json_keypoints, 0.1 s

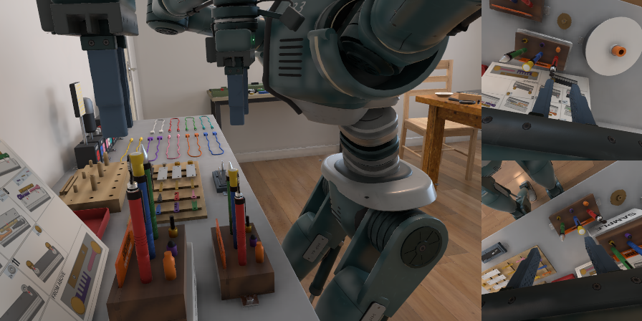R 237 141 254, 0 -2 -100, 25 97 -1, 70. L 384 358 295, 1 -1 -100, 0 100 -1, 27. Base. Camera 320 699 354, -14 -94 -30, -99 16 -5
{"right": {"points": [236.4, 142.9, 374.5, 225.6, 97.6, 255.1, 248.4, 184.6, 253.9]}, "left": {"points": [382.9, 359.1, 414.5, 383.5, 381.2, 294.3, 383.7, 334.6, 294.8]}, "base": [0.0, 0.0, 0.000]}

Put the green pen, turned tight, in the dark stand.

{"done": true}
